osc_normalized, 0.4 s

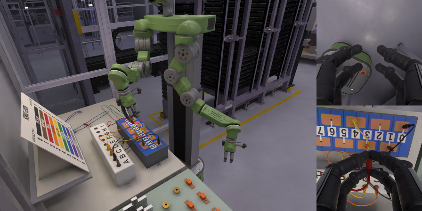R 468 156 1060, -14 1 -99, 4 100 1, 0, tips 18 -5 146, 18 6 146, -18 7 146, -18 -10 146. L 4 490 669, 0 1 -100, 89 47 0, 24, tips 18 20 146, 18 -20 147, -18 -20 147, -18 20 147. Base. Camera 896 886 1586, -56 -67 -49, -74 67 -6

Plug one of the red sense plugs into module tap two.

[-0.205, 0.120, -0.123, 0.067, -0.325, 0.661, 1.00, 0.000, 0.000, 0.000, 0.000, 0.000, 0.000, 0.000, 0.000, 0.000, 0.000, 0.000, 0.000, 0.000, 0.000, 0.000, 0.000, 0.000, 0.000, 0.63, 0.000, 0.000, 0.000, 0.000, 0.000, 0.000, 0.000, 0.000, 0.000, 0.000, 0.000, 0.000, 0.000, 0.000, 0.000]
